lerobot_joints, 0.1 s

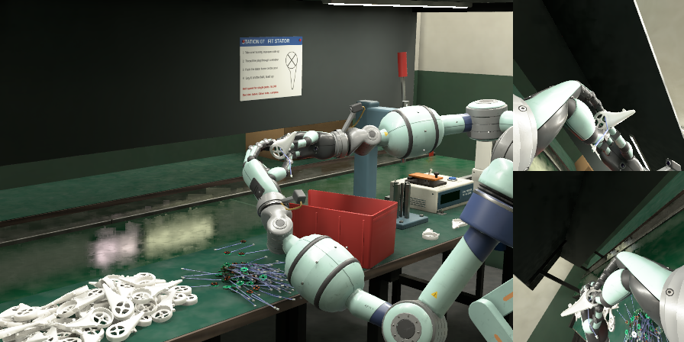R joints 90 6 -97 74 -57 -4 -119, 605 258 271, -22 97 -1, 97 22 -8, 0, tips 15 36 124, 16 57 125, 6 43 74, -10 40 66. L joints 17 22 8 97 137 -32 -18, 598 285 264, 32 -87 38, -75 -48 -46, 34, tips 15 -19 124, 24 -67 126, 6 -67 125, -10 -43 56. Torso joints 276. Camera -509 1371 539, 72 -67 -20, -68 -73 0
{"right_j1.pos": 89.8, "right_j2.pos": 6.0, "right_j3.pos": -96.9, "right_j4.pos": 74.1, "right_j5.pos": -56.7, "right_j6.pos": -4.1, "right_j7.pos": -118.9, "right_grip.pos": 0, "right_thumb_x.pos": 15.2, "right_thumb_y.pos": 36.0, "right_thumb_z.pos": 124.1, "right_index_x.pos": 16.0, "right_index_y.pos": 57.4, "right_index_z.pos": 125.4, "right_middle_x.pos": 6.1, "right_middle_y.pos": 43.5, "right_middle_z.pos": 73.8, "right_ring_x.pos": -10.2, "right_ring_y.pos": 40.2, "right_ring_z.pos": 66.3, "left_j1.pos": 17.1, "left_j2.pos": 21.9, "left_j3.pos": 8.4, "left_j4.pos": 96.9, "left_j5.pos": 137.0, "left_j6.pos": -32.1, "left_j7.pos": -17.6, "left_grip.pos": 35, "left_thumb_x.pos": 14.9, "left_thumb_y.pos": -18.6, "left_thumb_z.pos": 124.4, "left_index_x.pos": 23.6, "left_index_y.pos": -67.1, "left_index_z.pos": 125.7, "left_middle_x.pos": 6.2, "left_middle_y.pos": -67.1, "left_middle_z.pos": 125.5, "left_ring_x.pos": -10.0, "left_ring_y.pos": -43.0, "left_ring_z.pos": 55.8, "t1.pos": 275.9}

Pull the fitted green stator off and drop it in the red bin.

{"right_j1.pos": 90.2, "right_j2.pos": 6.0, "right_j3.pos": -97.6, "right_j4.pos": 74.4, "right_j5.pos": -56.3, "right_j6.pos": -4.7, "right_j7.pos": -118.8, "right_grip.pos": 0, "right_thumb_x.pos": 15.3, "right_thumb_y.pos": 35.8, "right_thumb_z.pos": 124.2, "right_index_x.pos": 15.9, "right_index_y.pos": 57.8, "right_index_z.pos": 125.4, "right_middle_x.pos": 6.1, "right_middle_y.pos": 43.4, "right_middle_z.pos": 73.6, "right_ring_x.pos": -10.2, "right_ring_y.pos": 40.2, "right_ring_z.pos": 66.4, "left_j1.pos": 17.1, "left_j2.pos": 21.9, "left_j3.pos": 8.4, "left_j4.pos": 96.9, "left_j5.pos": 137.0, "left_j6.pos": -32.1, "left_j7.pos": -17.6, "left_grip.pos": 19, "left_thumb_x.pos": 16.0, "left_thumb_y.pos": -35.3, "left_thumb_z.pos": 121.2, "left_index_x.pos": 22.4, "left_index_y.pos": -58.3, "left_index_z.pos": 123.6, "left_middle_x.pos": 6.1, "left_middle_y.pos": -59.1, "left_middle_z.pos": 122.5, "left_ring_x.pos": -10.0, "left_ring_y.pos": -43.1, "left_ring_z.pos": 55.8, "t1.pos": 275.9}
